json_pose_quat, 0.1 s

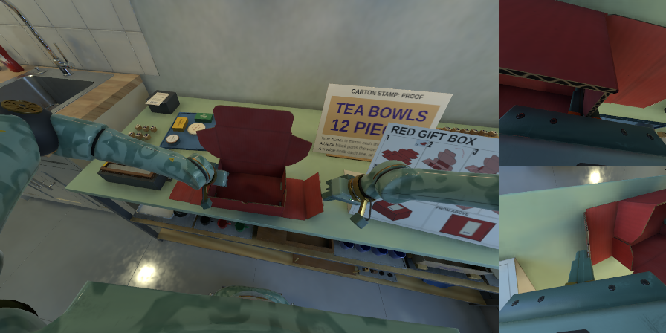R 427 -199 56, 24 40 -88, -5 92 40, 0. L 488 162 18, 48 -4 -88, 9 100 0, 3. Base. Head 6 52. Camera 150 8 540, 62 6 -78, 10 -100 0
{"right": {"position": [0.427, -0.199, 0.056], "rotation": [0.126, -0.001, 0.971, 0.205], "gripper": 0.000}, "left": {"position": [0.488, 0.162, 0.018], "rotation": [0.248, 0.042, 0.968, -0.010], "gripper": 0.003}, "base": [0.000, 0.000, 0.000], "head": [0.100, 0.901]}

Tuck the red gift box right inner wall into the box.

{"right": {"position": [0.440, -0.173, 0.074], "rotation": [0.122, -0.001, 0.972, 0.201]}, "left": {"position": [0.488, 0.162, 0.007], "rotation": [0.251, 0.045, 0.967, -0.013], "gripper": 0.000}, "head": [0.098, 0.901]}
